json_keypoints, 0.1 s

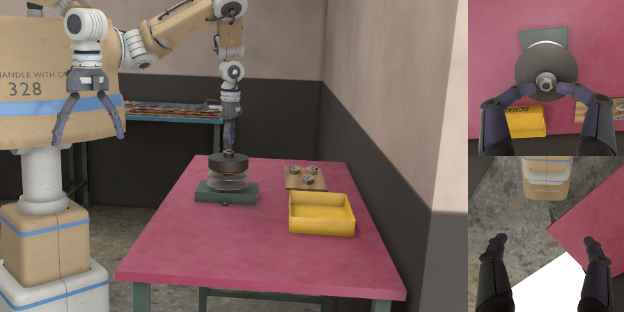R 284 7 280, 0 0 -100, 0 100 0, 126, tips 0 -74 146, 0 74 147. L 131 534 160, 0 0 -100, -66 75 0, 29, tips 0 23 130, 0 -23 131. Base. Camera 1329 -482 513, -73 64 -23, 65 76 3
{"right": {"points": [284.0, 7.5, 400.0, 283.8, -65.8, 280.1, 283.7, 80.3, 279.9], "thumb": [0.0, -74.4, 146.1], "index": [0.0, 73.6, 146.7]}, "left": {"points": [130.8, 534.5, 280.1, 114.3, 552.8, 160.1, 146.9, 516.0, 160.1], "thumb": [0.0, 23.1, 130.4], "index": [0.0, -22.7, 130.9]}, "base": [0.0, 0.0, 0.000]}

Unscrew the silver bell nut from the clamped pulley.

{"right": {"points": [284.2, 7.6, 399.9, 283.9, -65.7, 280.0, 283.9, 80.4, 279.8]}, "left": {"points": [130.0, 533.7, 279.4, 124.0, 557.5, 159.4, 135.4, 509.7, 159.4], "thumb": [0.0, 23.0, 130.4], "index": [0.0, -23.5, 130.9]}, "base": [0.2, -0.1, 0.000]}
